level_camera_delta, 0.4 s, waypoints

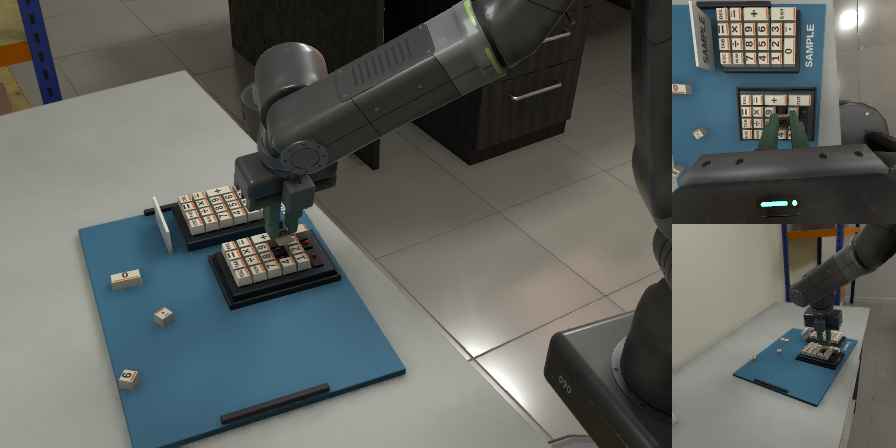R -72 606 801, -11 97 24, 89 -1 46, 15. Base. Camera 685, 0 60 80, 100 1 0

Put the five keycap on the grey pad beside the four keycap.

R499504491500511501497 B500500500
